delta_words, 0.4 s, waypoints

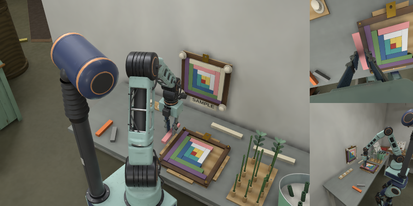R 44 1113 1100, 0 100 1, 84 0 -54, 22. Base. Camera 1205, -2 65 76, 100 3 0

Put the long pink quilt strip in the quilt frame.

R right 131 up 3 near 90 tipaway 0 close 9 B500500500
